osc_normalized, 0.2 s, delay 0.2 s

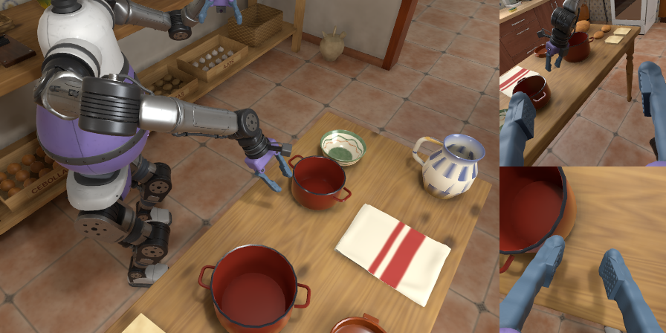R 571 -401 136, 49 -15 -86, -68 -68 -27, 36. L 453 60 377, -10 -97 -21, -99 9 5, 100. Camera 412 -1015 868, 8 67 -73, 99 -12 0

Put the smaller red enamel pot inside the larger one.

[0.087, 0.014, 0.001, 0.000, 0.000, -0.014, 0.27, 0.000, 0.000, 0.000, 0.000, 0.000, 0.000, -1.00]
